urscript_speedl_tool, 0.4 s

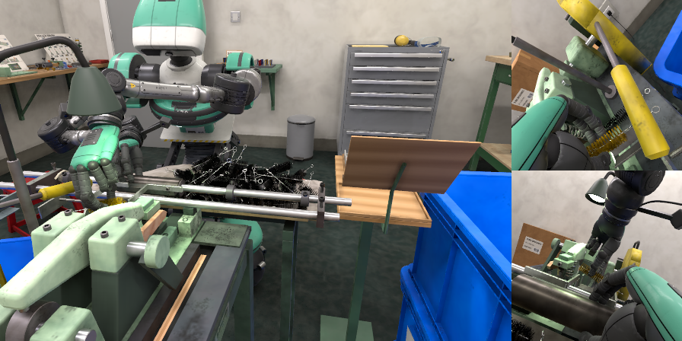R -290 327 713, 31 71 -64, -15 -63 -77, 42, tips 16 20 124, 24 73 125, 7 79 125, -10 41 61, -21 40 55. L -285 295 558, 21 98 -5, 21 0 98, 19, tips 15 -31 124, 23 -66 125, 6 -65 125, -10 -40 60, -21 -39 55. Base. Camera 1092, 0 39 92, 100 1 0

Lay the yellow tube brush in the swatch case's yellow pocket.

speedl(in_tool([0.000, 0.000, 0.000, 0.00, 0.00, 0.00]), a=5) # right
rq_move(184) # right
set_thumb([0.000, 0.000, 0.000]) # right
set_index([0.000, 0.000, 0.000]) # right
set_middle([0.000, 0.000, 0.000]) # right
set_ring([0.000, 0.000, 0.000]) # right
set_little([0.000, 0.000, 0.000]) # right
speedl(in_tool([-0.150, 0.060, -0.073, -0.01, -0.38, 0.01]), a=5) # left
rq_move(245) # left
set_thumb([0.000, -0.002, -0.001]) # left
set_index([0.000, 0.000, 0.000]) # left
set_middle([0.001, 0.003, -0.001]) # left
set_ring([0.000, -0.001, -0.003]) # left
set_little([-0.001, -0.003, -0.006]) # left
set_base([0.000, 0.000, 0.000])
